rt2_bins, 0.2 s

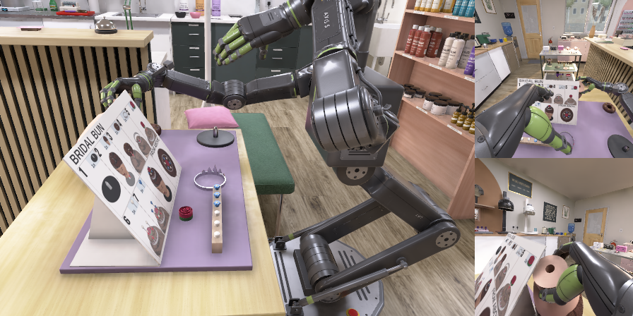R 686 11 950, 0 80 -60, 69 43 58, 67, tips 18 5 124, 23 88 125, 5 87 125, -10 41 57, -22 42 51. L 358 150 1139, 30 -53 -80, -92 -37 -10, 96, tips 15 12 123, 21 -106 124, 4 -106 125, -13 -107 122, -28 -104 102. Base. Camera 416 930 1285, -7 -88 -47, -100 6 3

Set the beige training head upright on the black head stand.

0 128 116 129 130 129 126 116 127 129 128 128 128 128 128 128 128 128 129 127 128 129 127 128 128 128 128 128 128 0 128 128 128 128 128 128 128 128 128 128 128 128 128 128 128 128 128 128
